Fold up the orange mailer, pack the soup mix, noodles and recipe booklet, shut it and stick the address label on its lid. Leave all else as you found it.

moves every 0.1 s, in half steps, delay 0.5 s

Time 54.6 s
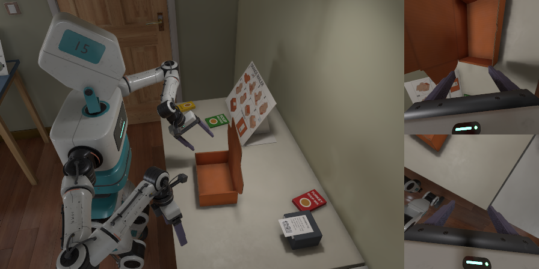C543 R469749385514599491550485415102e413697334 L493753506554583514420556479102e453697572

R461492475504526508500
R478496485504516506500
hold
R498500498
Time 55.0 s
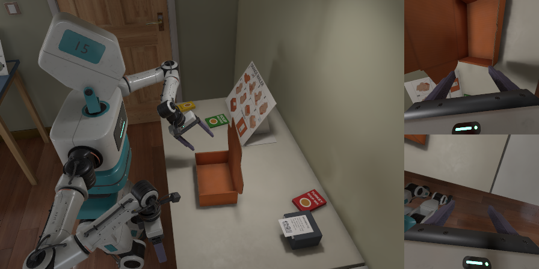C543 R457747373504600496526495403102e394695332 L493753506554583514420556479102e453697572

R500500500498500500500
hold
hold
hold
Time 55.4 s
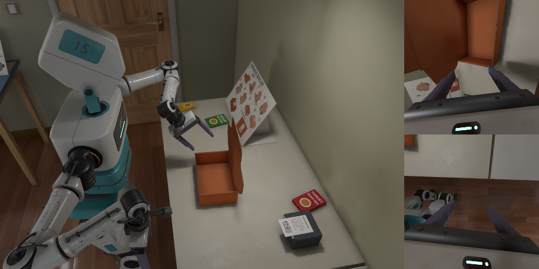C543 R448745367499600500506500400102e384693333 L493753506554583514420556479102e453697572

hold
R498500500 L498498500
R498498500
L498498502
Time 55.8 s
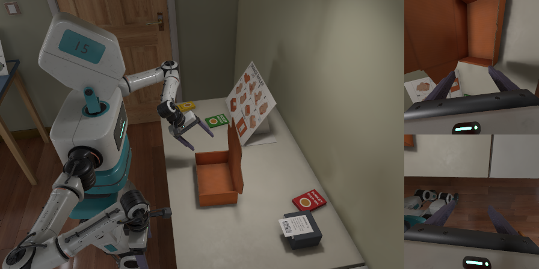C543 R448745367498600500505500400102e384693333 L493753506554583514420556479102e453697572

hold
L500500500
hold
B501500503
B503500511
B507500525
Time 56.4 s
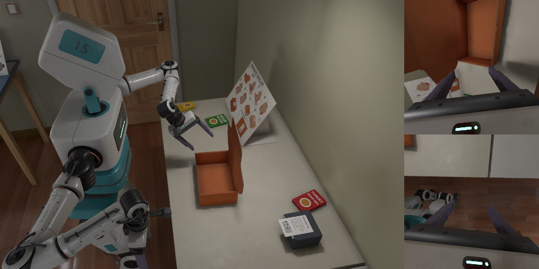C543 R448745367498600500505500400102e384693333 L492752507554583514420556479102e453697572

L500502502 B510501539
B514501551
R502500502 B517501560
L500500502 B518501567
B519501571
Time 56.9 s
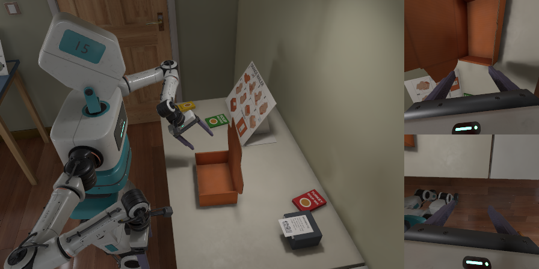C543 R449745368498600500507500400102e386693333 L492752508554583515420556478102e452697573

B519501571
B518501567
B516501561
B514501552
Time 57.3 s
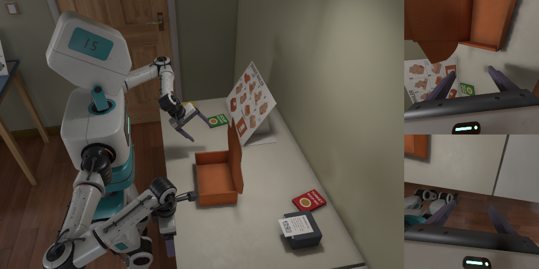C543 R470745381498600500521500402102e413693336 L491752526552583523425556466102e441697584

B511501541
L500500498 B507500527
B503500513
R498500496 L502498496
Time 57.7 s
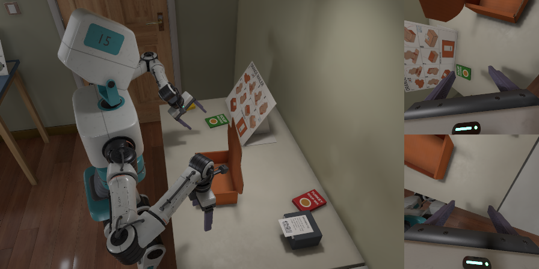C543 R495745404498600499542500409102e449693348 L484753550545583533434556450102e423697597

hold
L500500500
hold
hold
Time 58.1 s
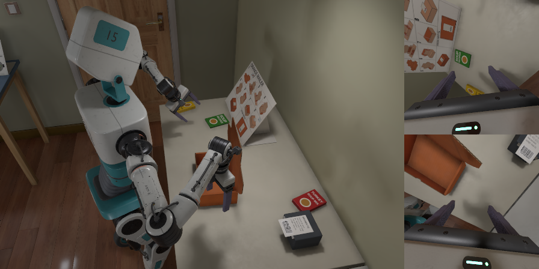C543 R508745421498600499553500416102e470693359 L478753564541583538441556442102e411697602

R537512475504500494507 L500500500
R578524449506500490500
R596526449506500488500
R603524465506498486500
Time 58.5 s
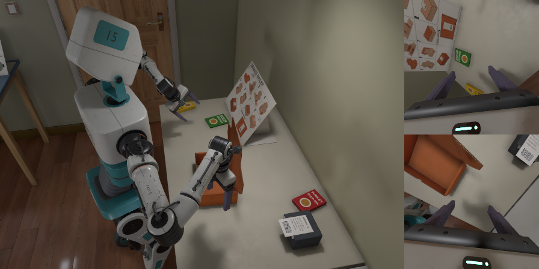C543 R508745421499600499554500416102e470693359 L478752564540583539441556442102e411697602

R607520483506498486500
R610518495506500486500
R612516508504502486500
R613514520504502486500
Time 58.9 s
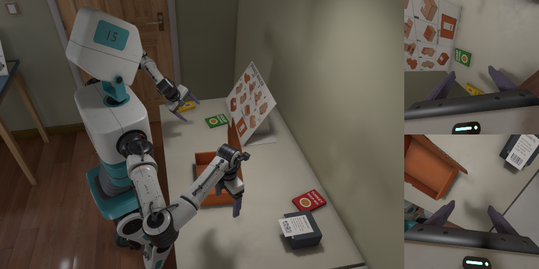C543 R519748414503600502554500416102e467693358 L478752564540583539441556442102e411697602

R609512533504500486500
R607510541504500488500
R606506547504502488500
R602504553506502488500
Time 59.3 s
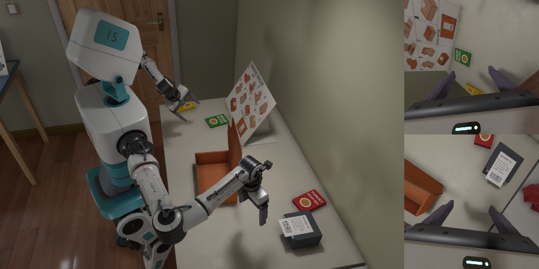C543 R543752410512599507554499416109e473693361 L478752564540583539441556442102e411697602

R598504559506502488500e564508562
R596504561504502490500
R596500567504502490500
R592502571506504490500
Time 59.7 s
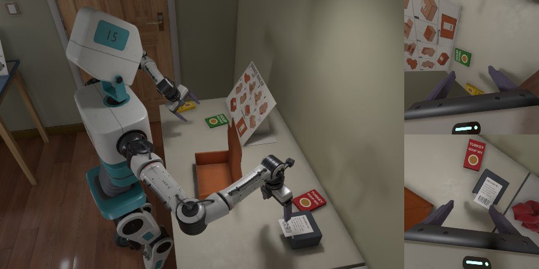C543 R566755418521597509553497416109e488697370 L478752564540583539441556442102e411697602

R588506573508506488500
R582516571510508488500
R564546560510510490500
R541572543508508492500
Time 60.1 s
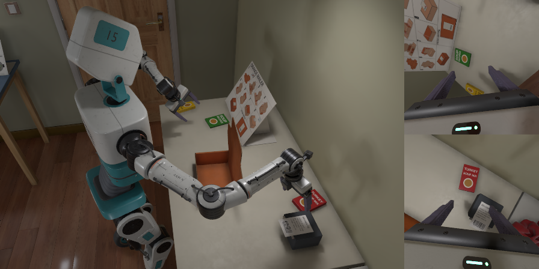C543 R588756430527595513552496415109e502699384 L478752564540583539441556442102e411697602

R521574521506506494500
R506558508e498522504
R500532502e500506500
R500510502
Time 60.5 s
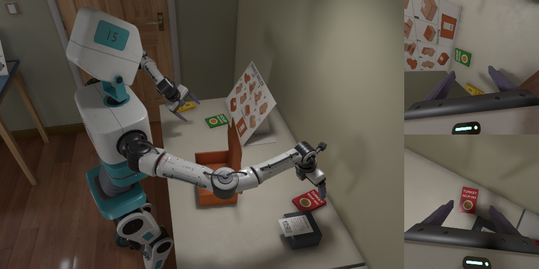C543 R606759445534592517547499412109e512701404 L478752564540583539441556442102e411697602

hold
hold
hold
hold
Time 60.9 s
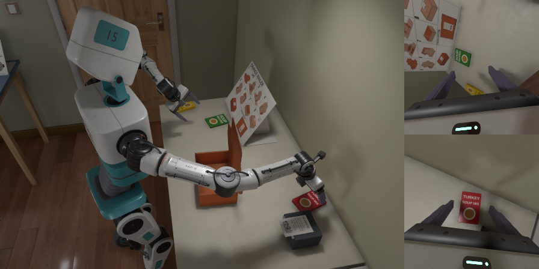C543 R610773449538591518544500410109e514708410 L478752564540583539441556442102e411696602

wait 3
R498516500500500500503
R498532500
R500546502
R500550502500498500500
R500550500
R500542498
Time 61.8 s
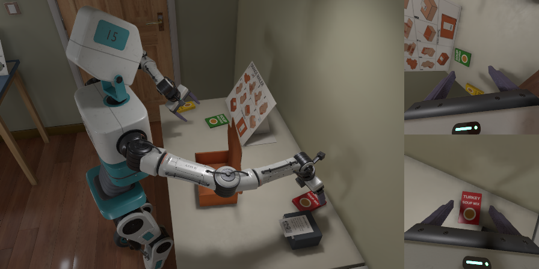C543 R610773449538591519544500410109e514708410 L478752564540583539441556442102e411696602

R500528502
R500516500
hold
hold
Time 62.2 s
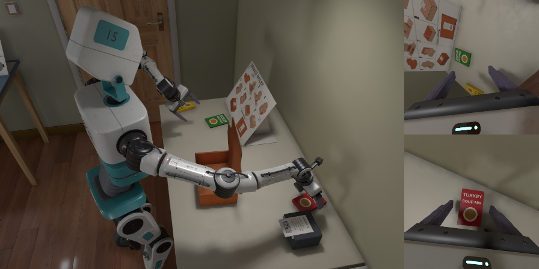C543 R610782449538591519545500411112e514712412 L478752564540583539441556442102e411696602

hold
R500500500500500500464
hold
hold
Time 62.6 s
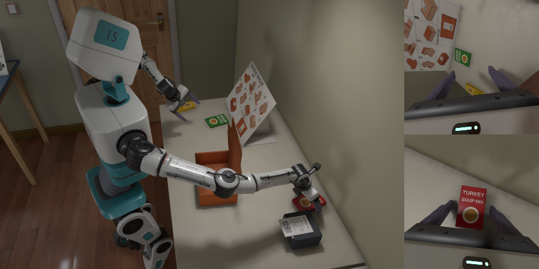C543 R610789449538591519545500411112e514715415 L478752564540583539441556442102e411696602

hold
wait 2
R500500500500500500494
hold
R500486500
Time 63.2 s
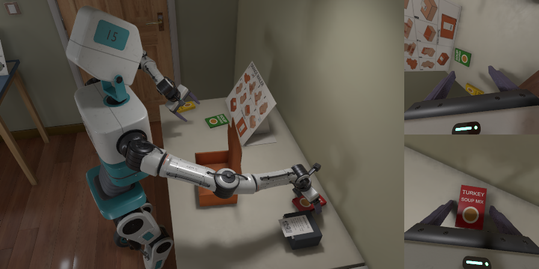C543 R610789449538591519545500411108e514715415 L478752564540583539441556442102e411696602

R500462500
R498430502502502500500
R492406502504504502500
R482396507508504502500
R470398511510504502500e492458452
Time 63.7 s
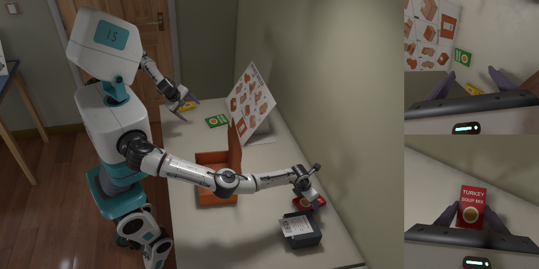C543 R610789449538591519545500411078e514715415 L478752564540583539441556442102e411696602

R460402515510504504500
R449408520508502504500
R441412524508500504500
R437416526508500504500
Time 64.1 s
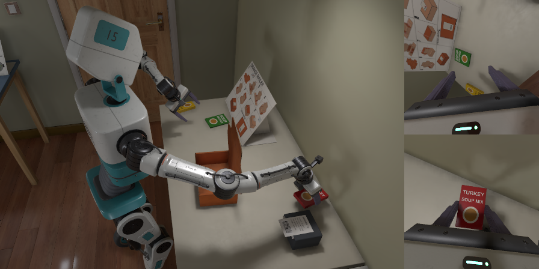C543 R609776449538590519543501410078e513709410 L478752564540583539441556442102e411696602

R433418528508500504500
R431420530
R427424532506498502500
R427426534506498504500
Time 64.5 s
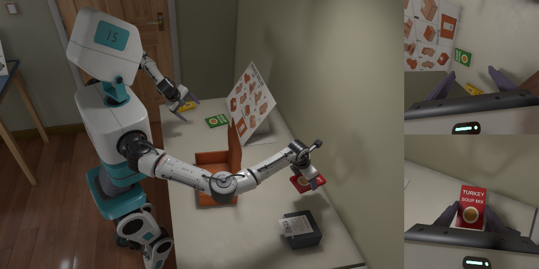C543 R601754452537590524541508409078e510701399 L478752564540583539441556442102e411697602

R425430534506498504500e496478494
R423432536506498504500e496478494
R421434537e500480502
R419434539504498502500e502480506
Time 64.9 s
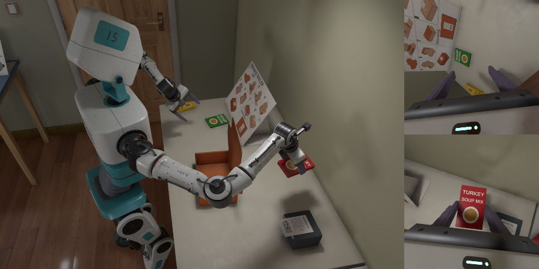C543 R586736458536589528540513409078e507697392 L478752564540583539441556442102e411697602

R417438541504498502500
R417440539
R415444541502500504500
R413448543504500504500
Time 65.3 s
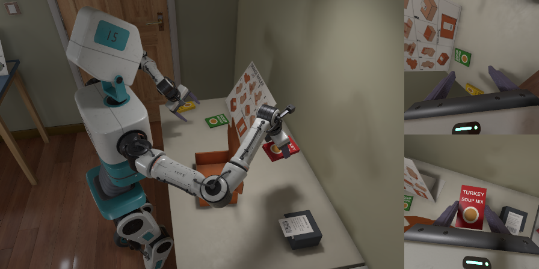C543 R569720466534588533541517410078e505693389 L478752564540583539441556442102e411696602

R411454543
R409460543500500502500
R407472543500502502500e511464542
R405486543500504502500e503454536
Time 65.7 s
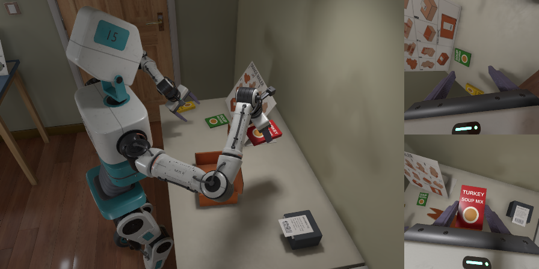C543 R551706474534588534541519411078e506688392 L478752564540583539441556442102e411697602

R409508539496506502500e501454536
R415534535494508500500e505468538
R431562528494510500500e501474528
R450584516494510500500e501488522
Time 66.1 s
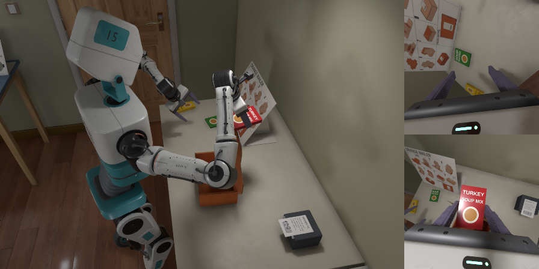C543 R532696483533588535540521411078e509682399 L478752564540583539441556442102e411697602

R468596505492512500500
R482602499492512500500
R492606494492512500500
R498606490492512500500
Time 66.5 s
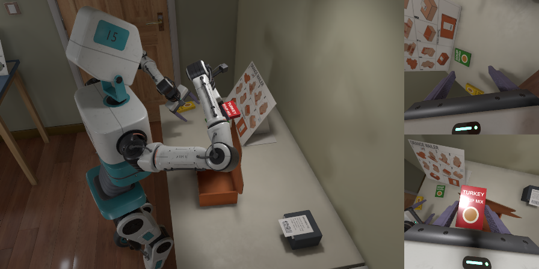C543 R511697491535588531535518408078e510673408 L478752564540583539441556442102e411696602

R504604488492512498500
R510604486492512498500e511540516
R513604484490512498500e510540514
R515604483490512498500e510546514
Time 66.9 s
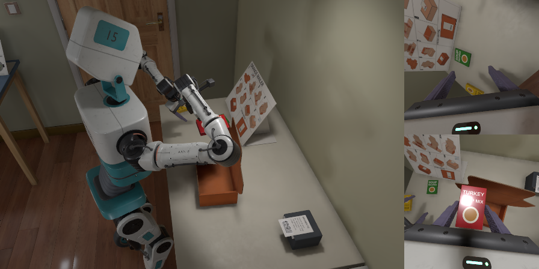C543 R504718493538590522527512404078e512674413 L478752564540583539441556442102e411697602

R512586488494510498500e506542514
R508554490496506500500e502528506
R504526494498504500500e502512500
R502510498
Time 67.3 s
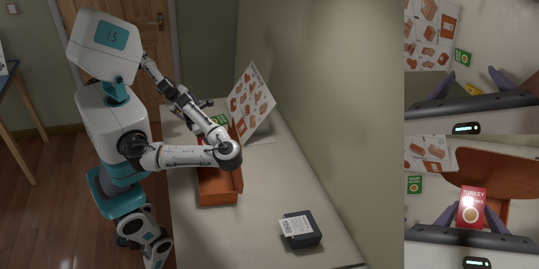C543 R504742491541591513517506402078e515683418 L478752564540583539441556442102e411697602

hold
hold
hold
R500528500
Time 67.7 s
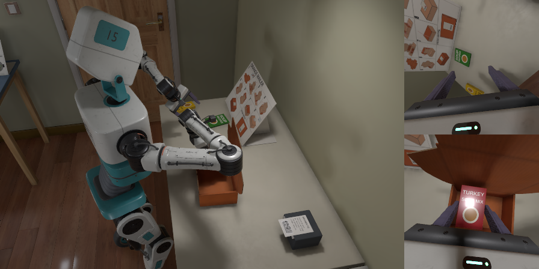C543 R507761488542591505510500401078e517692420 L478752564540583539441556442102e411697602

R500560502
R500576500
R500576500
R498570500e498534510
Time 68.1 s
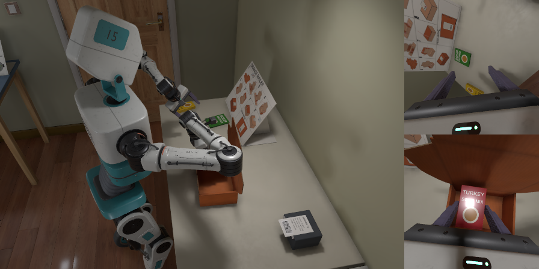C543 R507762488542591504509500400078e517693421 L478753564540583539441556442102e411696602

R498562500e498526510
R500544500
R500528500500498500500
R500514500
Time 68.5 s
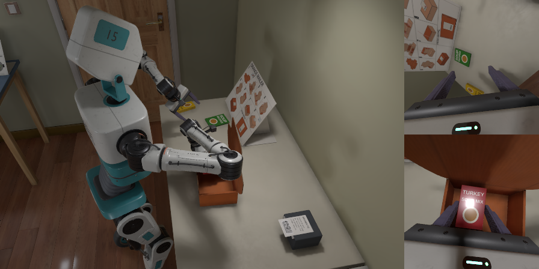C543 R507775488542591504509500400078e517699422 L478752564540583539441556442102e411696602

hold
hold
R498500500500500500511 L500500500500500500485
hold
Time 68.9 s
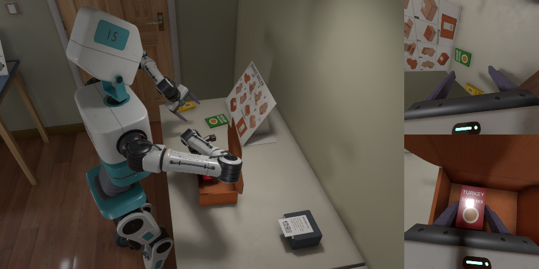C543 R507788488542591504509500400078e517705423 L478752564540583539441556442102e411696602

hold
hold
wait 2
R500488500 L496502514496492500500
R500466500 L489506540488478502500
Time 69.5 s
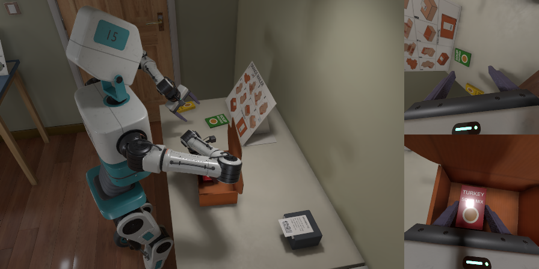C543 R507789488542591504510500401078e517707424 L478752564540583539441556442102e411696602

R500440500 L482506559484470503500
R496416498 L480504565484468503500
R492404498500498502500e502446492 L480502565484466505500
R492404496496492504500e498440486 L482500567482466503500
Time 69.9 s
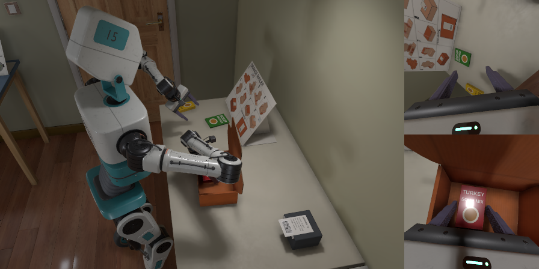C543 R507789488542591504510500401089e517707424 L478752564540583539441556442087e411696602

R492418488494482508500 L482498569482468503500
R493438478492474514500 L480496569484468503500
R495454470491468516500 L480496567484466503500
R495462464491466516500 L482498569484466505500
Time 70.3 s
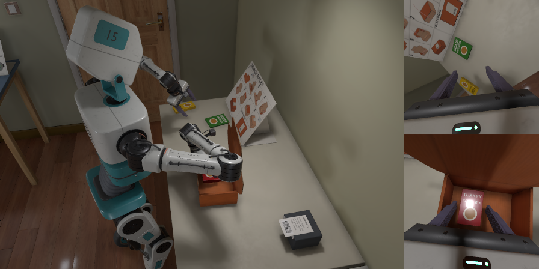C543 R507776488542591504510500401089e517701422 L474754575531587537454548426087e403698606

R495470458490466514500 L482498569484468505500
R497474456490466514500 L482500565484468503500
R497478454490466514500 L482502561484466503500
R496482452490466512500 L484506557484466503500
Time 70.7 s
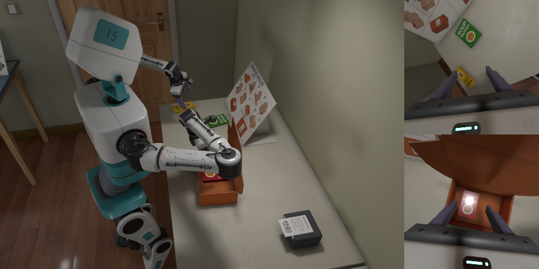C543 R505758485535593506523498403089e515690414 L470753591520593531474536410087e393698609

R496486450490466512500 L486512552484468503500
R496488450490464512500 L487518546484468503500
R496492448492464510500 L489528536484466505500
R496496448492464510500 L493538528484466505500
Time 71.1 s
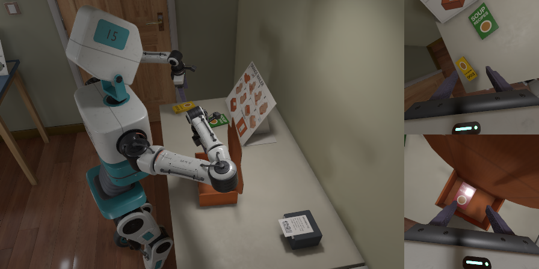C543 R504750476522597507548496413089e510688399 L466753606511597523497523403087e387698610

R496500446492462508500 L495552518486472502500e506510500
R496506446494462508500e465512459 L496570508490480500500e502520500
R498510444494464506500 L498568504496488500500e500526498
R498514442494464504500 L500550500500494500500
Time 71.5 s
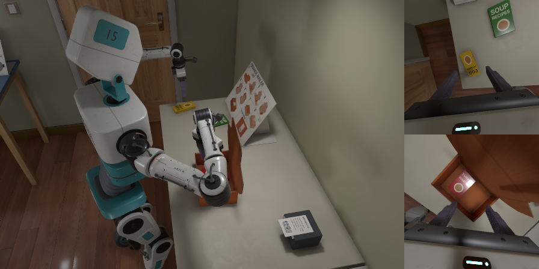C543 R503747465511599506570496429089e504689387 L463755617504599511522510403087e386699610

R498516448496466502500 L500528500
R501514460498472500500 L502510500
R501510474498482500500
R500504490
